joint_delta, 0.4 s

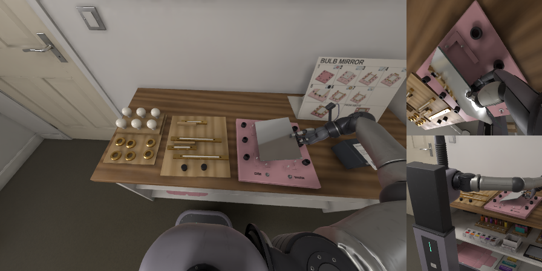R joints 85 72 81 59 -42 -89 73, 470 -359 95, 2 99 -17, 0 -17 -99, 0, tips 12 35 102, 16 46 103, 5 46 103, -9 37 47. Torso joints 701. Base. Head 3 56. Camera 122 1 581, 56 4 -83, 6 -100 0

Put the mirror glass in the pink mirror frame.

R485487492485511508485500t506538470i500486494m499483490r500500500 B500500500
